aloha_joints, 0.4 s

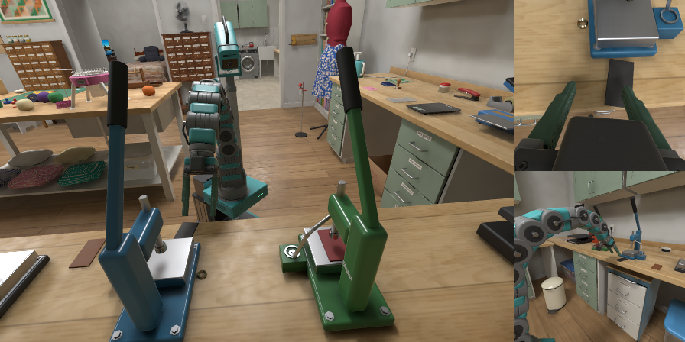R joints 39 3 4 18 -18 19 14, 465 -463 849, 40 -52 -76, -80 -60 0, 61. Torso joints 204. Camera 908 -711 1237, -59 63 -50, 75 66 -5
[0.676, 0.058, 0.079, 0.317, -0.306, 0.333, 0.237, 0.77, 0.204]

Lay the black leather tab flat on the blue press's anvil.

[0.728, 0.054, 0.081, 0.332, -0.326, 0.323, 0.260, 0.77, 0.204]
